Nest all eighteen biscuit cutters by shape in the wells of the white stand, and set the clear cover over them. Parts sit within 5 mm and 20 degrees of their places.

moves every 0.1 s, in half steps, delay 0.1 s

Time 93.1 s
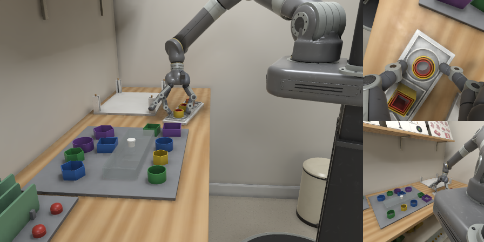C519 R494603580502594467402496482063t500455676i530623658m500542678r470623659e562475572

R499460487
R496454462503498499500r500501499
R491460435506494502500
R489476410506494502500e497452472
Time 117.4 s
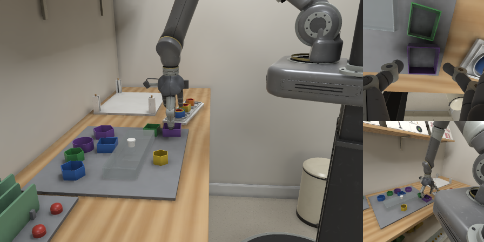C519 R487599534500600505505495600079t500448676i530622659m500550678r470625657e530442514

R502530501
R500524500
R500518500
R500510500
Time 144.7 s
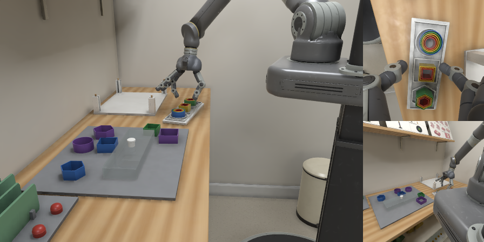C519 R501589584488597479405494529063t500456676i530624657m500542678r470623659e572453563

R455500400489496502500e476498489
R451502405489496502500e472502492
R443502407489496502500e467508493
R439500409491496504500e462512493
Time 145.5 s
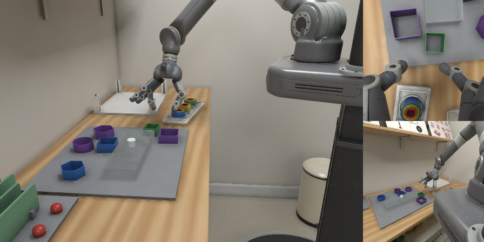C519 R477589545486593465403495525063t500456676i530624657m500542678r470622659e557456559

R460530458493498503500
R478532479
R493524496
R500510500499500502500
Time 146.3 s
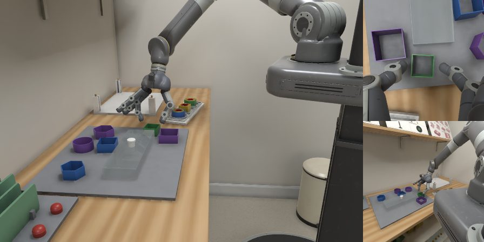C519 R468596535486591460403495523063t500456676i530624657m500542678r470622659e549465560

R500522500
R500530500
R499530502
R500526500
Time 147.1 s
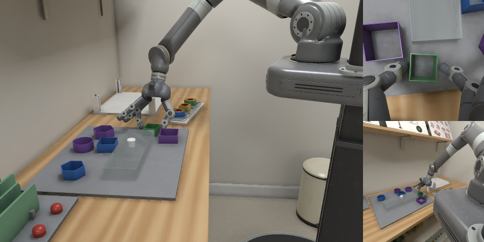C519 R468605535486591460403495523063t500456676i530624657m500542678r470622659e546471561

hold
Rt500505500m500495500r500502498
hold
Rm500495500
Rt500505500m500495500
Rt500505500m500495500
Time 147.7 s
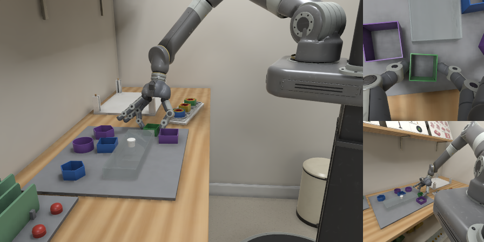C519 R468605535486591460403495523052t500461676i530624657m500536678r470621660e546471561

Rm500495500
Rt500501500m500497499
Rt500502499i500497503m500494498r500499500
R500492500i500494505r500497502
R500474500t500504499i500493506m500494499r500497503
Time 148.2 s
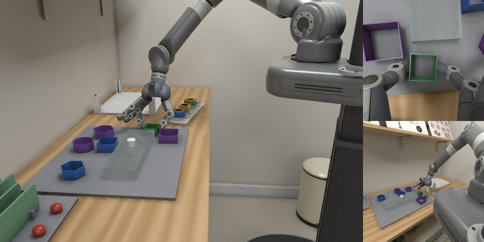C519 R468604535486591460403495523051t500461676i530622660m500535678r470617663e546470561

R502452501r500499501
R502432501i500495504
R510426518500502500500
R523430546500504500500e550460503
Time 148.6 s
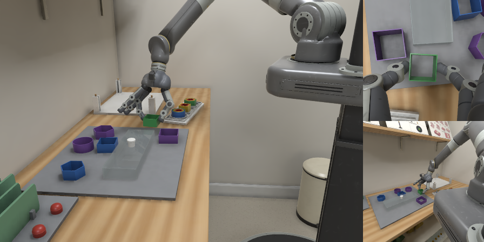C519 R469591536485591461403494523050t500461676i530616665m500535678r470616664e551461559

R537450569498504499500
R545476586498504499500i500498501r500499501
R547496594498504499500
R549502595i500498501
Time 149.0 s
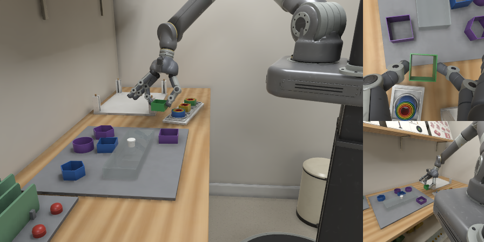C519 R476584551484591461404494526050t500461676i530614666m500535678r470616665e560457561

R549500595498504499500i500496502
R549500595i500495503
R549500595500504500500
R549502595
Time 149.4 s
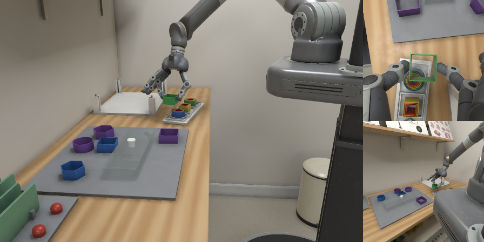C519 R487584572483590460404495529050t500461676i530609668m500535678r470615665e569460567

R549502595501504498500e531524522
R548502592501504498500
R543512582500504500500
R533530564500504500500
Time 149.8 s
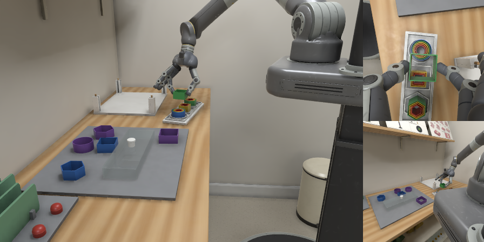C519 R498584593482590461405495531050t500461676i530608669m500535678r470615665e576465572

R521540542
R509538520
R502526504
R500510500503502499500
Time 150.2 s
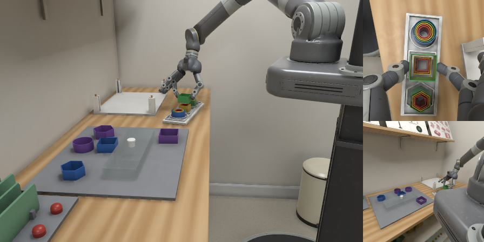C519 R502593600482590461406495533050t500461676i530608669m500535678r470615665e577474576

R500502500
hold
hold
R498504499
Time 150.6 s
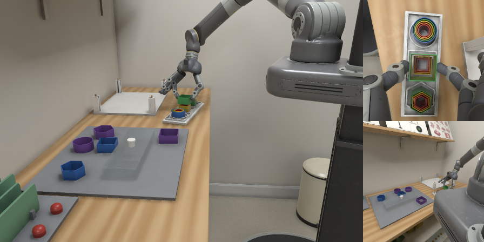C519 R502593601481591462406495534050t500461676i530608669m500535678r470615665e577473575

R498510499
R500518500501500498500
R500520500
R500524500
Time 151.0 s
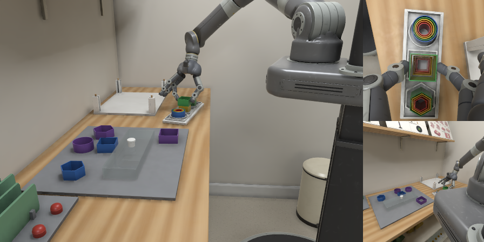C519 R502597600482591462406495534050t500461676i530608669m500535678r470615665e576475576

R500526500
R500526500
R500522500
R500516500
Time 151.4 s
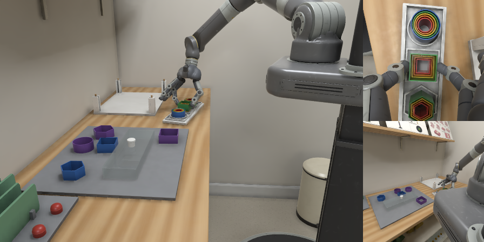C519 R502602601482591462406496534050t500461676i530608669m500535678r470615665e575478577

R500510500
R500506500
hold
hold
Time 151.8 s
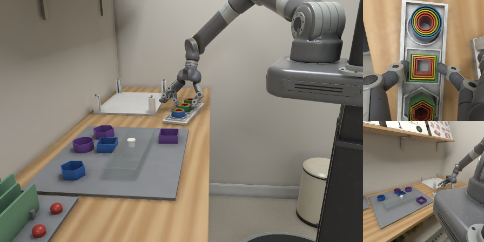C519 R502604601482591462406495534050t500461676i530608669m500535678r470615665e574480577

Rt500503500m500496500
Rt500501500m500499500
Rt500499500m500501500
Rt500498500m500502500
Rt500496500m500503500
Rt500495500m500504500
Rt500492500i500508495m500509500r500504496
Ri500512492r500507494
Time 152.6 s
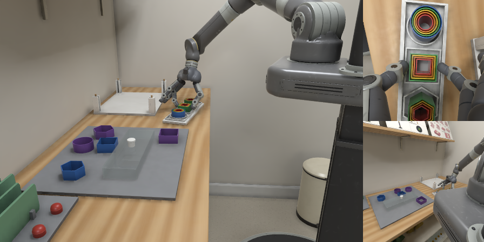C519 R502604601482591462406495534061t500456676i530609669m500540678r470616665e575480577

Ri500513490m500506500r500508493
Ri500509493r500506495
R500496500i500506495
R500482500t500499500r500502498
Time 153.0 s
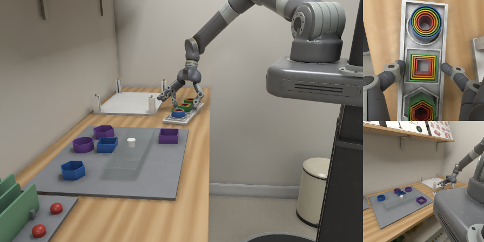C519 R502604601482591462406495534070t500452676i530622659m500546678r470623658e574480577

R499466497
R495448485500508500500
R490438470503516499500
R482450443506520499500e514428471
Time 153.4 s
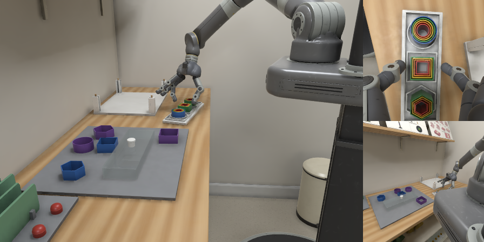C519 R500593598480591465408495539071t500452676i530624657m500546678r470624657e577470574

R473468416504524498500
R467484406504528498500
R464494404505528496500
R462498403505526496500
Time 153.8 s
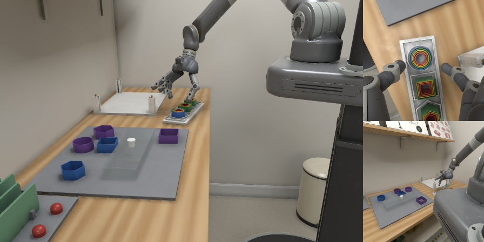C519 R493589578476593473418495557071t500452676i530624657m500546678r470624657e574456566

R460498403504526498500
R457498404504526498500
R455500407504526498500
R449500408505528496500
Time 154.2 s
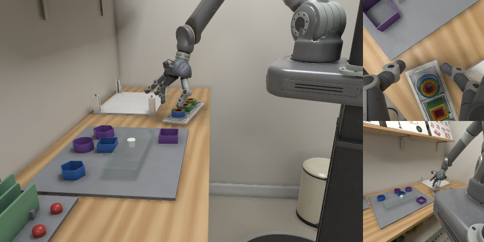C519 R484589557473594481431495572071t500452676i530624657m500546678r470624657e562447554

R447498412503528495500
R443498414503526495500
R444500417505524496500e434486425
R438498418505524496500e441494429
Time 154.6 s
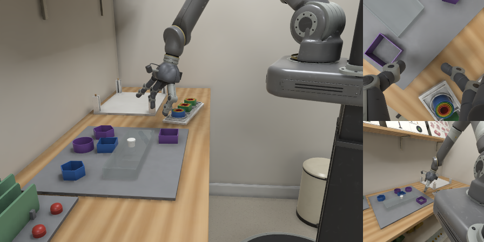C519 R472589539474596489447495585071t500452676i530624657m500546678r470624657e547442537

R434498420503526495500e440498426
R433498422503528495500e439502421
R434500425503526495500e439506414
R430500427502526497500
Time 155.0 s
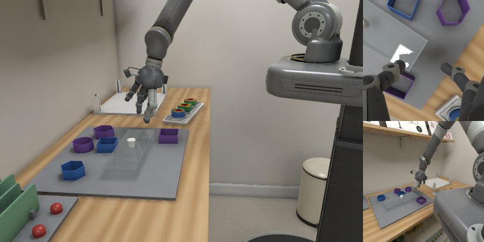C519 R459589524476597495463495593071t500452676i530624657m500546678r470624657e537442525

R426498427502528497500
R426502429503526495500
R428506431503526495500
R436516440502524497500
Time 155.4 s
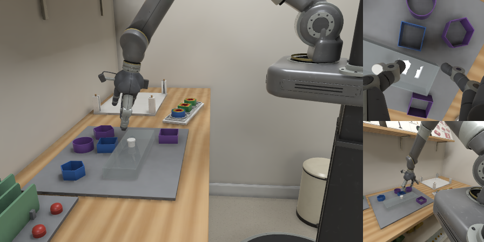C519 R441589506480598502485495599071t500452676i530624657m500546678r470624657e521448501

R449526453502520497500
R469532473501514498500
R488530490500508500500
R498518499500504500500
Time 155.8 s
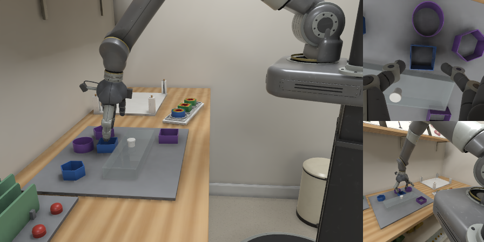C519 R434596499483598504497495600071t500452676i530624657m500546678r470624657e514456493

hold
hold
hold
R502512501
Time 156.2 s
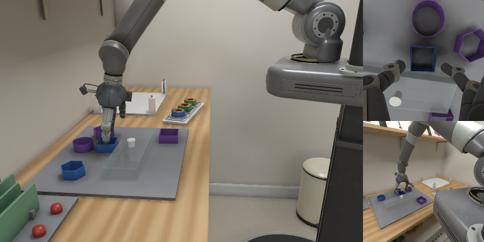C519 R434597499483598505497495600071t500452676i530624657m500546678r470624657e514457492

R500524500
R500530500
R500530500
R500526500
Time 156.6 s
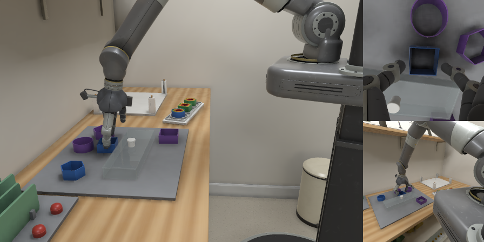C519 R434603499483598505497495600071t500452676i530624657m500546678r470624657e512461492

R500518500
hold
R500502500
hold
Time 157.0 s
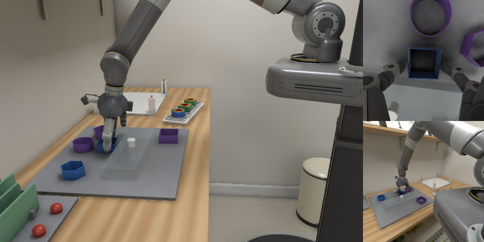C519 R434605499483598505497495600071t500452676i530624657m500546678r470624657e511462492

hold
Rt500504500m500496500
Rt500505500m500495500
Rm500495500
Rt500505500m500495500
Rt500505500m500495500
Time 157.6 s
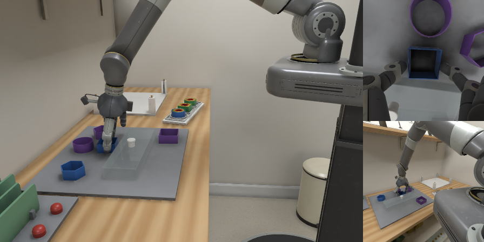C519 R434605499483598505497495600063t500456676i530624657m500542678r470624657e511462492

Rt500505500m500495500
Rt500501500m500497500
Rt500502500i500497503m500494499r500495505
R502496501i500494505r500493506
R502482501t500504500i500493506m500493499r500493506
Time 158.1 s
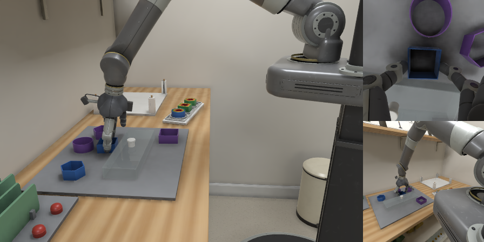C519 R434605499483598505497495600059t500457676i530623658m500540678r470623659e511462492

R499464502t500504499m500494499r500494505
R501442503500498500500i500495504r500494505
R506426509500492500500e531452518
R525430535500484500500r500498501e540448542
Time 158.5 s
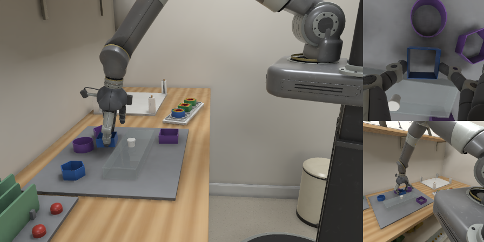C519 R434595500482598504496495600058t500458676i530616664m500539678r470615665e516454494

R543446563501476498500
R553470581499472497500i500498501r500502498
R557488586498472499500
R559498590498472499500
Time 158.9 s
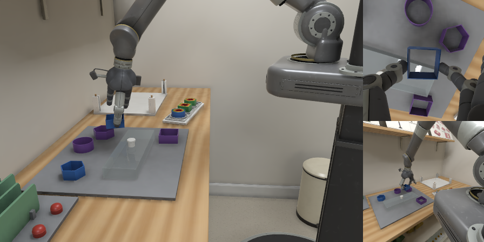C519 R443585514482598502478494597058t500458676i530613666m500539678r470609669e526445508

R561500591498472499500i500496502
R561500591500472500500
R560500588500474500500i500496503
R558500587498474499500
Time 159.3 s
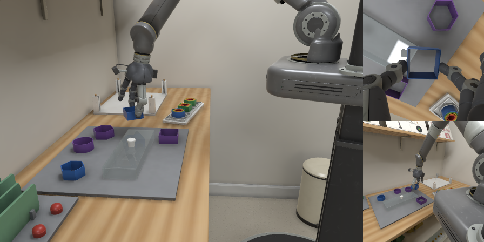C519 R457585533482598498457494590058t500458676i530609668m500539678r470610669e535443525

R559500590498472499500
R559502590499472497500e554508575
R559500590501474498500
R559500590500474500500
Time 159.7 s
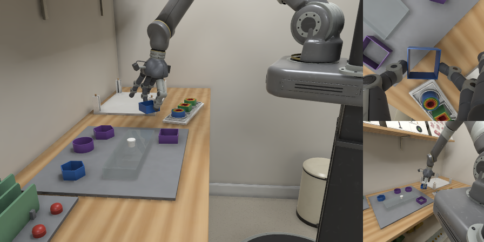C519 R469585553483598494439494579058t500458676i530608670m500539678r470610669e547444541

R558500587498472499500
R558500587498472499500
R559500590500474500500
R559500590500474500500
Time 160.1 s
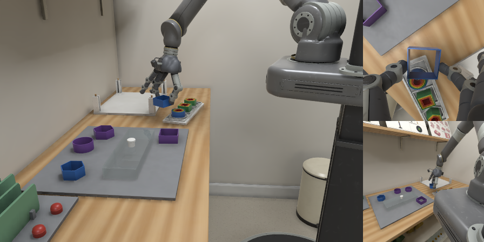C519 R483585572485598490424495564058t500458676i530608670m500539678r470610669e559448553

R557500589500472500500
R558506587500472500500
R555510585501474498500
R548518571501478498500e530538538
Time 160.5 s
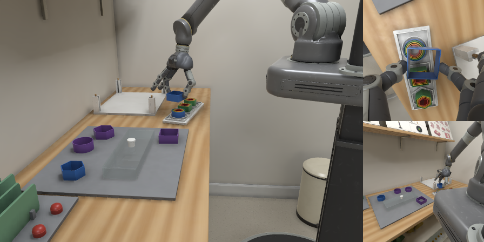C519 R494586589486598487413494549058t500458676i530608670m500539678r470610669e567452560

R535528553500482500500e522540536
R520532532500486500500
R509528513500490500500
R501518503
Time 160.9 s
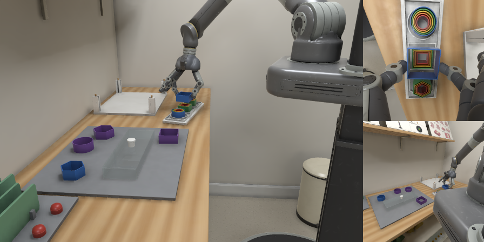C519 R502592602489598485406495535058t500458676i530608670m500539678r470610669e572461568

hold
hold
hold
R500504500
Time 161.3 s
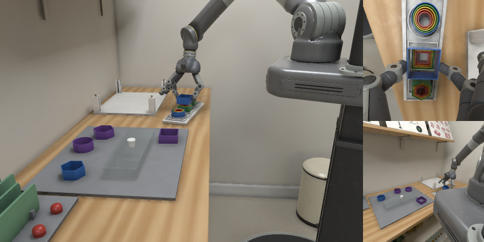C519 R502593602489598485406494534058t500458676i530608670m500539678r470610669e571461568

R500512500
R500518500
R500520500
R500522500
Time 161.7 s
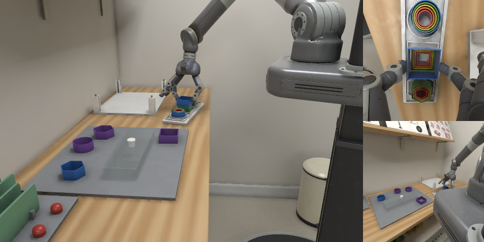C519 R502596602489598485406495534058t500458676i530608670m500539678r470610669e571463569

R500526500499500502500
R500526500
R500522500
R498516499
